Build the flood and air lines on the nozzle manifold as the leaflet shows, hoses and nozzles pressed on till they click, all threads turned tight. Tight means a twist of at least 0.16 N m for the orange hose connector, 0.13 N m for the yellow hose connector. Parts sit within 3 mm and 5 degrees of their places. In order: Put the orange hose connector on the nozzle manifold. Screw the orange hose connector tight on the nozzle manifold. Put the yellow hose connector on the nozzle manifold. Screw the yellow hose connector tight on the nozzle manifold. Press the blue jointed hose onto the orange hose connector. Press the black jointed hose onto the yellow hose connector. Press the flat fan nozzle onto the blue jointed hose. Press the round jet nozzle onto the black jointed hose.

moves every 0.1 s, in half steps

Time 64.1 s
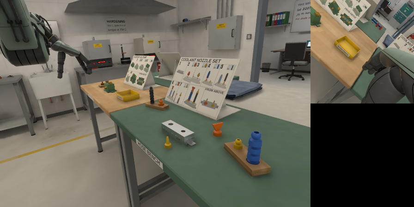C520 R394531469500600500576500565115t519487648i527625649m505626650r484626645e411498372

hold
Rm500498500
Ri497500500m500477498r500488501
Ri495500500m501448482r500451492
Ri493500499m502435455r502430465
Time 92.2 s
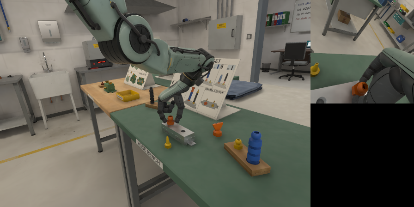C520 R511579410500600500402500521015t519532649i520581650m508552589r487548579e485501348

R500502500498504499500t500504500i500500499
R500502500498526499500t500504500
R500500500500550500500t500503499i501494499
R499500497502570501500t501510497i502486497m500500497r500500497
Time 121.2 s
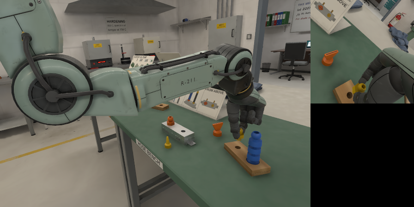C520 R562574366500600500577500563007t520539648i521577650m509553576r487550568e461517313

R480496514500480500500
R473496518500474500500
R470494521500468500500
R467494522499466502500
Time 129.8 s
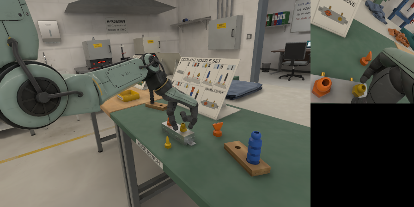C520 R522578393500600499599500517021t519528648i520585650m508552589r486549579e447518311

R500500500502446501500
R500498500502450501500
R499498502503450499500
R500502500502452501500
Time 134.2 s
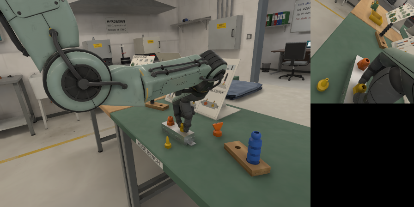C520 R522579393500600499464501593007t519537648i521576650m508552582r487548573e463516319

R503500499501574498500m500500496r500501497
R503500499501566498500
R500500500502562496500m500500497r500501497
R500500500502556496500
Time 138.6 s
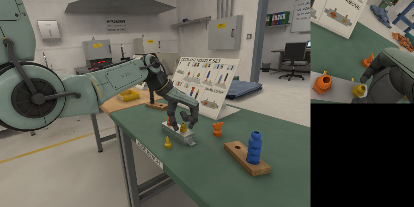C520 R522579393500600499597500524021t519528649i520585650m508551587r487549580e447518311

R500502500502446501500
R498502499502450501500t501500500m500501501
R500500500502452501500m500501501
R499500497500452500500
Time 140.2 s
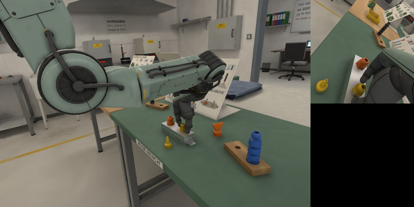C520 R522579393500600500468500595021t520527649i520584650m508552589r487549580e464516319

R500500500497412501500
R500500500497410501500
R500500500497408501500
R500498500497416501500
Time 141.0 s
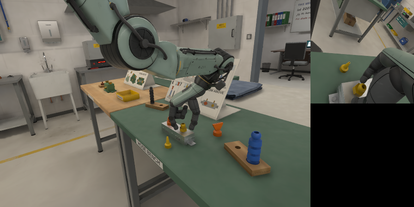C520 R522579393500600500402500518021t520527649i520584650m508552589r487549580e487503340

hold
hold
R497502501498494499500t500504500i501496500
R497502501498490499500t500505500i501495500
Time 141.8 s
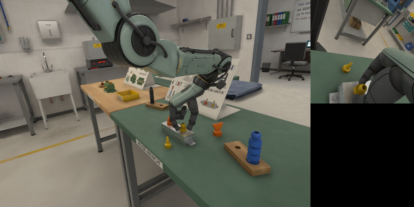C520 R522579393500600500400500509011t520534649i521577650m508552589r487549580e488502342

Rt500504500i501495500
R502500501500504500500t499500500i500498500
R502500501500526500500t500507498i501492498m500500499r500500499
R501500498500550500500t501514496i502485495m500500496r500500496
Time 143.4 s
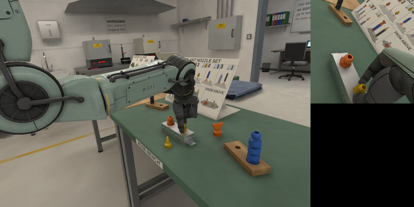C520 R522579393499600499541501591008t520537648i521575650m509553577r487551568e448518310

R501500498499550497500
R501500498499550497500
R501500498501548498500
R501500498501548498500
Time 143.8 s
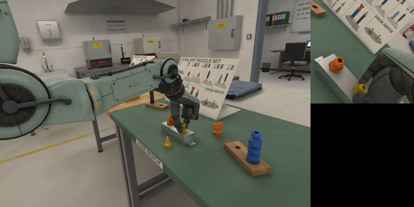C520 R522579393499600500568500573008t520537648i521575650m509554575r487552568e444519307

R501500498499548497500
R501500498498548499500
R501500498500550500500
R500500500500552500500
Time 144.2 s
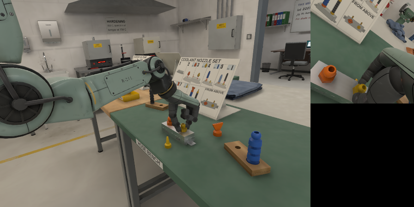C520 R522579393500600500593500538008t521537648i521575650m509554575r487552568e445519307

R498500499498552499500
R500500500498554499500
R500500500500562500500
R500500500500568500500
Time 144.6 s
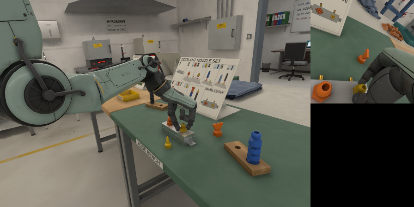C520 R522579393501600500600499493008t521537648i521575650m509554575r487552568e448518314

R500500500499572502500
R500500500499576502500
R500500500499580502500
R500500500497586501500
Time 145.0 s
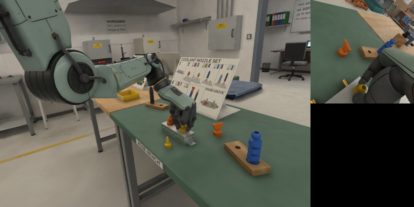C520 R522579393500600500578500438008t521536648i521575650m509554575r487552568e455516329

R500500500497588501500
R500500500499578502500
R500500500499562502500
R500498500499536502500
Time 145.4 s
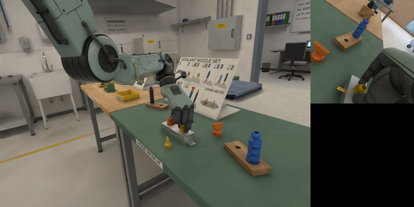C520 R522579393500600499535499406008t520537648i521575650m509554575r487552568e465509345

hold
R500498500500502500500
hold
hold
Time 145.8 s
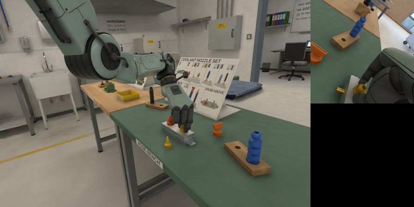C520 R522579393500600499533499406008t520536648i521575650m509554575r487552568e466508346

R500500500500498500500t501515496i503485495
R500498500t500506499i501494499
R500498500500496500500t500499500i500501500
R500498500500488500500
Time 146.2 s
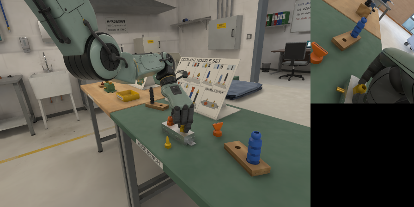C520 R522579393500600499536499407011t520535649i521576651m509554575r487552568e466508346

R500498500500466500500t500499500
R501500498500440500500i500500499
R499500497500424500500t500498500i500502500
R498500499500416500500t500494500i499507500m500500502r500499503
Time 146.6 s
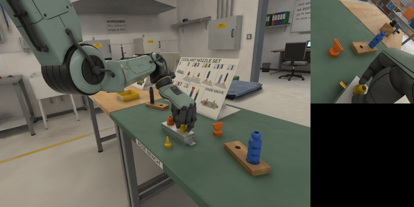C520 R522579393500600499569500428013t521533649i521578650m509554575r487552568e459513336

R498500499500414500500t499491499i499509499m500498508r500497507
R498500499503416499500i499506499m499499510r500497508
R500500500503420499500t500498500i500502500m499498509r500498507
R501500498501428498500t500501500m499500506r500499505
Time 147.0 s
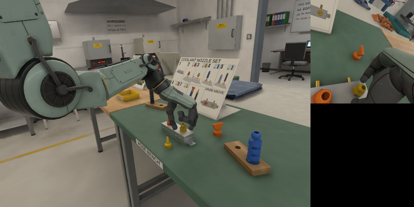C520 R522579393500600499599500490024t520526648i520586650m508551586r487549577e451518318

R500500500503434499500i500498500m500500503
R500500500503438499500t500502500m500501502r500500502
R500500500503442499500m500501502
R500500500502448501500
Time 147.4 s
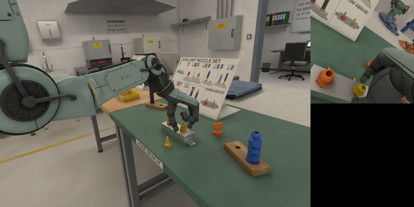C520 R522579393500600499593500536021t520528648i520585650m508552588r487548579e446519309

R501502498502450501500
R500500500502452501500
R498502499502452501500
R500500500502452501500
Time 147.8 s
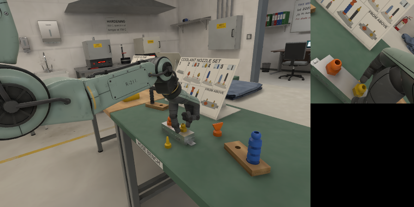C520 R522579393500600499577501564021t520528648i520585650m508552589r487548579e444519306

R503500499502452501500
R502500501500452500500
R500500500500452500500
R500500500500448500500
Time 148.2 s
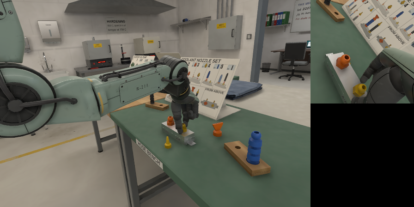C520 R522579393501600499543500590021t520528648i520585650m508552589r487548579e446519308

R501500498500446500500
R501500498499446502500
R502500501499444502500
R502500501499436502500
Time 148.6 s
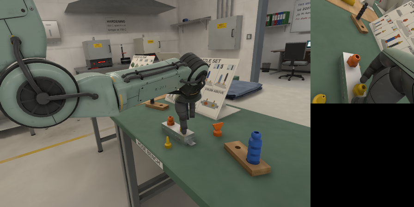C520 R522579393501600499501501600021t520528648i520585650m508552589r487548579e454518313

R500500500499428502500
R501500498499422502500
R500500500499416502500
R502500501498410504500
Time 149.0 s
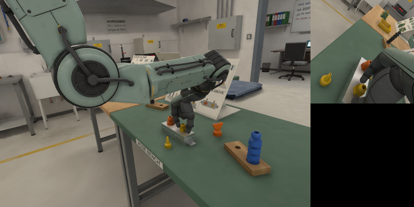C520 R522579393501600501442500582021t520528648i520585650m508552589r487548579e469515322

R502500501496406503500
R500498500497406501500
R500498500497418501500
R500498500497434501500
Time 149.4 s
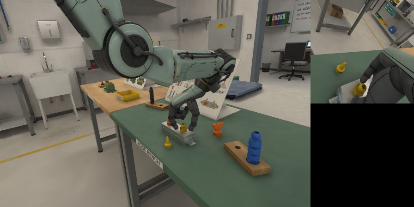C520 R522579393500600501404500530021t520528648i520585650m508552589r487548579e484506336

R498498499497460501500
hold
hold
hold
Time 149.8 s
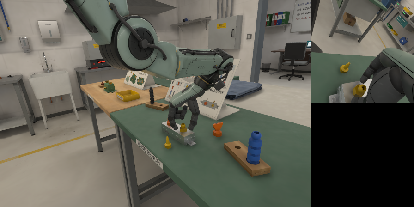C520 R522579393500600500402500518021t520528648i520585650m508552589r487548579e487503340

R502502501498496499500
R502502501500492500500t499504500i500496500
R500502500500494500500
R500502500500496500500t500504500
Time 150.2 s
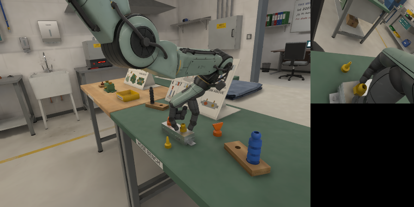C520 R522579393500600500401500514016t519532648i520582650m508552589r487548579e488502341

R500500500t500503500i500496500
R500498500500498500500t500503500
Rt500503500i500496500
R500500500500504500500t500503500i500496500
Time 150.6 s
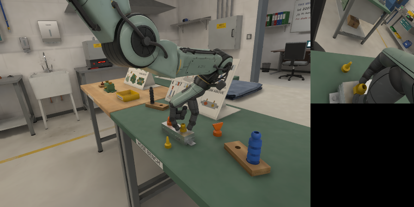C520 R522579393500600500401500513012t519534648i520579650m508552589r487548579e488502342

R500500500500526500500t500503500i500496500
R500500500500550500500t500503500i500501500
R501500498500572500500t500502499i500496499
R501502498501586498500t502509498i502489497m500500498r500500498
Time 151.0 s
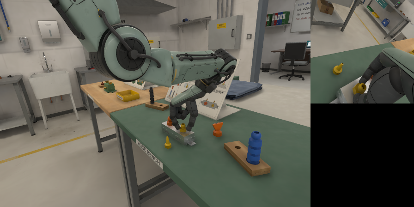C520 R522579393500600499411500546010t519536649i520579650m508553589r487548579e483507334

R498502499501592498500t503515496i503482495m500500496r500500496
R498500499501594498500t502517495i503480494
R499500497503590499500m500500496r500500496
R499500497503586499500t503518495m500500496r500500497
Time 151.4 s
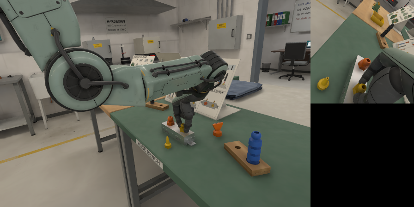C520 R522579393500600499470501595008t519537648i521576650m508553585r487549575e466515321

R500500500501580498500m500500496r500500497
R500500500501570498500m500500496r500501497
R500500500501564498500
R500500500501562498500m500500496r500501497
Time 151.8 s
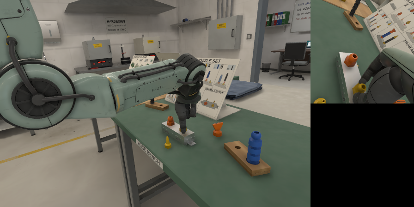C520 R522579393499600499517501598008t520537648i521576650m508553580r487549571e452518313

R500500500501556498500
R500500500499550497500m500500497r500501497
R500500500499548497500m500501498
R500500500501548498500
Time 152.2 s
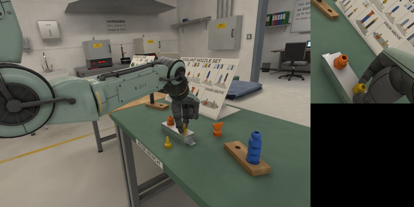C520 R522579393499600499555501583008t520537648i521576650m508553577r487550568e446519308

R500500500501548498500t501518494r500501499
R500500500501548498500
R500500500501548498500
R502500501498548499500
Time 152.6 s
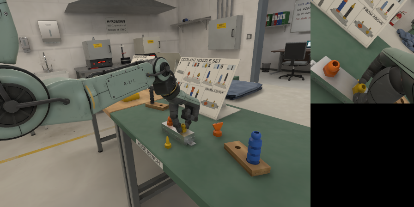C520 R522579393500600500584500554008t520537648i521576650m508554576r487551567e444519306

R502500501498550499500
R502500501500552500500
R500500500500554500500
R500500500500558500500
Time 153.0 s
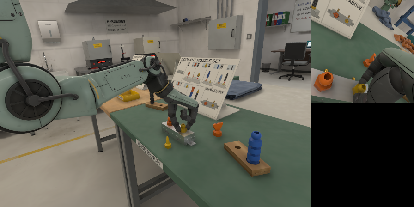C520 R522579393500600500599500516008t519537648i521576650m508554576r487551567e446519310

R502500501500562500500
R502500501498566499500
R502500501497572501500
R502500501499580502500
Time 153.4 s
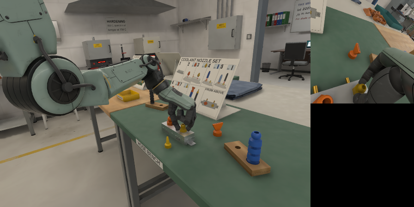C520 R522580393500600500593500464009t519537648i521575650m508554576r487551567e452517321

R502500501499586502500
R502500501497588501500
R502500501497586501500t504518495
R503500499499576502500
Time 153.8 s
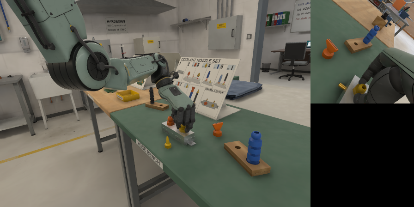C520 R522580393502600500552499414009t518537648i521575650m508554576r487551567e461512339

R503500499498558504500
R503500499498532504500
hold
hold
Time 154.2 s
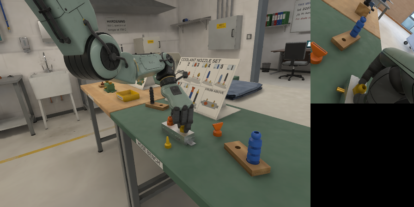C520 R522580393501600499533499406009t518537648i521575650m508554576r487551567e466508346

Rt505518495i503484495
Rt502509498i501492498
R503500499499498502500t499500500i499500500
R503498499499496502500t500499500i500501500
R501498498502488501500i500501500
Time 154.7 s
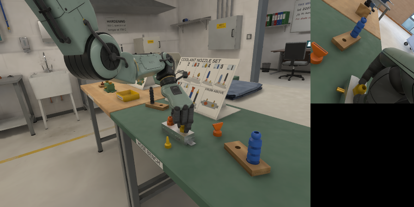C520 R522579393501600499535499406011t517535649i521577650m508554576r487551567e466508346

R500500500502466501500t501500500
R498500499499440502500t501499500i500502500
R498500499499424502500t500495500i499505500m500500501r500499501
R499502497500416500500t501493500i499507500m500498504r500498506
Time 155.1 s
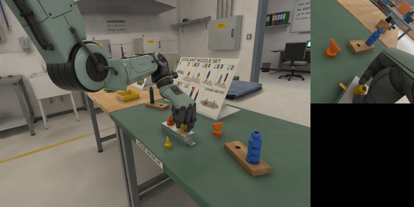C520 R522579393499600499569500428014t518533649i521579650m508554576r487551567e459513336

R499502497501414498500i499505500m500499509r500497508
R498500499503416499500t501498500m500499506r500498508
R500500500502420501500i500501500r500499506
R500500500500426500500m500500503r500500504
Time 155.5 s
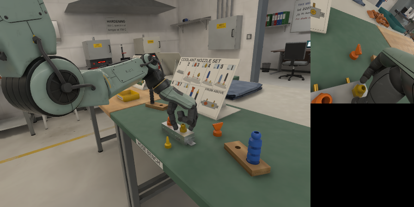C520 R522579393499600499599500483021t519528649i520584650m508552583r487548577e451518319

R498502499503434499500r500500503
R498502499503438499500
R500500500503442499500m500500503
R500500500502448501500
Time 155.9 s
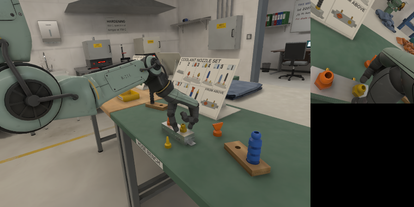C520 R522579393500600498597500526021t519528649i520585650m508552586r487548579e446519309

R498502499502450501500m500500503
R500500500502452501500
R501500498502452501500
R500500500502452501500
